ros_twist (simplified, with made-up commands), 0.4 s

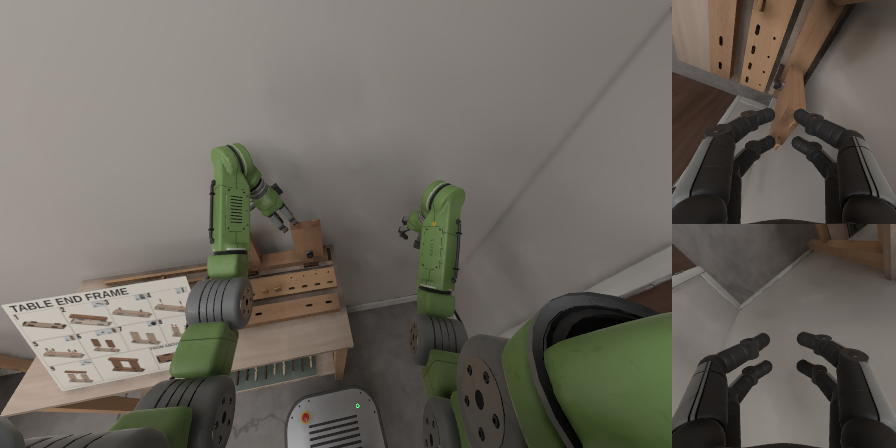R 530 -358 1068, 32 -12 -94, 55 83 8, 29, tips 18 -23 147, 18 22 146, -18 23 146, -18 -23 147. L 608 56 1132, 6 -35 -93, 93 37 -8, 20, tips 18 18 146, 18 -18 146, -18 -18 146, -18 18 146. Base. Camera 111 -14 1663, 65 -11 -75, -17 -98 0

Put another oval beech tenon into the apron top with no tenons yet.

right_twist: {linear: {x: 0.001, y: 0.002, z: 0.000}, angular: {x: 0.00, y: 0.00, z: 0.00}}
right_gripper: {position: 0.030}
right_thumb: {thumb_x: 0.000, thumb_y: 0.000, thumb_z: 0.000}
right_index: {index_x: 0.000, index_y: 0.000, index_z: 0.000}
right_middle: {middle_x: 0.000, middle_y: 0.000, middle_z: 0.000}
right_ring: {ring_x: 0.000, ring_y: 0.000, ring_z: 0.000}
left_twist: {linear: {x: -0.030, y: 0.088, z: -0.080}, angular: {x: -0.08, y: 0.41, z: 1.58}}
left_gripper: {position: 0.020}
left_thumb: {thumb_x: 0.000, thumb_y: 0.000, thumb_z: 0.000}
left_index: {index_x: 0.000, index_y: 0.000, index_z: 0.000}
left_middle: {middle_x: 0.000, middle_y: 0.000, middle_z: 0.000}
left_ring: {ring_x: 0.000, ring_y: 0.000, ring_z: 0.000}
cmd_vel: {linear: {x: 0.000, y: 0.000}, angular: {z: 0.000}}
